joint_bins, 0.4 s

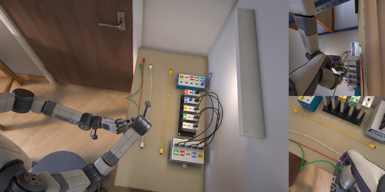R joints 20 13 10 92 22 -102 66, 550 -286 877, 0 71 -70, 38 -65 -65, 4, tips 17 34 106, 18 59 108, 6 45 62, -10 43 56, -22 42 51. L joints 38 -3 -86 61 60 27 -72, 515 -274 885, 83 -50 -26, 30 78 -55, 10, tips 15 -29 124, 15 -65 126, 6 -43 74, -10 -40 66, -22 -39 59. Torso joints 771. Base. Camera 263 -493 2000, 35 20 -91, 57 -82 4

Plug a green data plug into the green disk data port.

128 128 128 128 128 128 128 0 128 128 128 128 128 128 128 128 128 128 128 128 128 128 128 133 115 125 103 126 136 144 0 129 117 125 130 138 125 128 128 125 128 128 125 128 128 125 128 128 128 128
